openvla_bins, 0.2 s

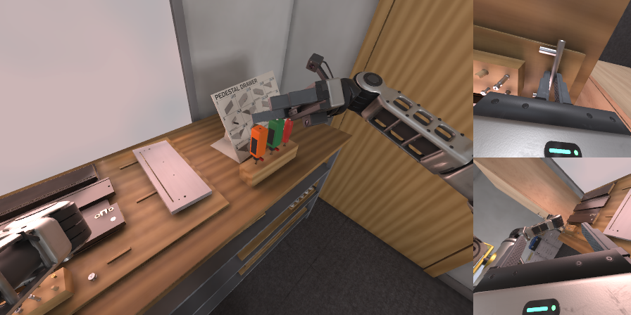R 54 -86 340, -96 23 -14, -15 -2 99, 110. L -551 390 334, 0 75 66, -76 43 -49, 11. Base. Camera 540, 0 -75 -66

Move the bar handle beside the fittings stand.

128 128 128 128 128 128 255 128 129 129 128 128 128 0 128 128 128
